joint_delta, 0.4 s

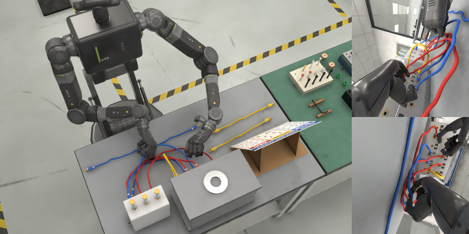R joints 24 6 -61 95 -40 -82 4, 476 -39 31, 51 -69 -51, 80 59 0, 0, tips 19 37 106, 21 52 107, 7 45 63, -10 43 56, -22 42 51. L joints 38 40 -46 73 -38 34 51, 597 169 90, 71 -40 -58, -1 82 -57, 13, tips 17 -28 107, 17 -67 108, 6 -43 74, -10 -40 66, -21 -39 60. Torso joints 341. Base. Camera 1213 -183 1745, -45 19 -87, 41 91 -1

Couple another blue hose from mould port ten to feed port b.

R522408478555504326491501t500510495i500490494m500499501r500500500l500500500 L500500499500500499500501t500500500i500500500m500500500r500500500l500500500 B500500500
